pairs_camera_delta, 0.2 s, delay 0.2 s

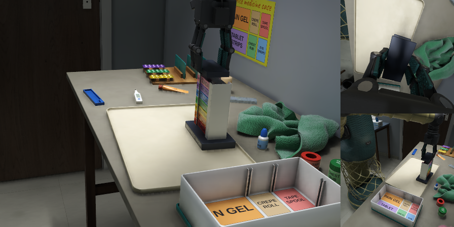R 93 -120 947, -5 93 36, 97 -4 25, 53. Camera 419, 5 -93 -36

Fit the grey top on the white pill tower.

position x=+0 y=+0 z=-1 rotation rx=+0.1 ry=+0.1 rz=-0.4 grip=-8
